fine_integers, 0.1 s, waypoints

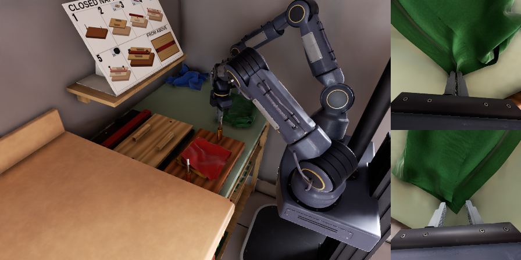R 506 -350 21, 2 -2 -100, 70 72 0, 42. L 486 -106 13, 0 0 -100, -77 64 0, 2. Base. Camera 161 797 680, 35 -71 -61, -89 -45 1
50622,-35043,2073,11676,28827,-195,4210,48645,-10606,1332,-13234,28431,11,182,0,0,0

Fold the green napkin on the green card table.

50650,-35065,1131,11660,28821,-155,3710,48608,-10553,1170,-13257,28526,-14,0,-2,1,-1
